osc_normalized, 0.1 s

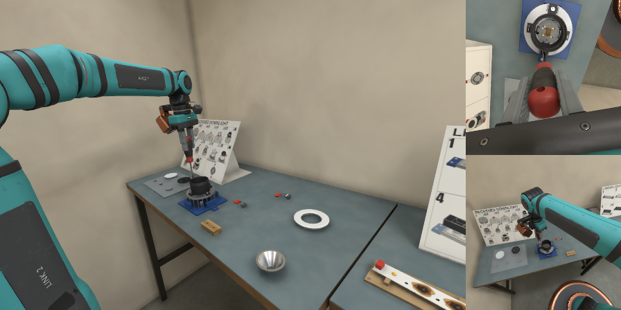R 465 282 221, 1 -2 -100, -86 -51 0, 31. Camera 176 -485 399, 51 81 -28, 83 -55 -11

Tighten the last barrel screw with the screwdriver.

[-0.005, 0.001, 0.000, 0.001, -0.002, -0.301, 0.61]
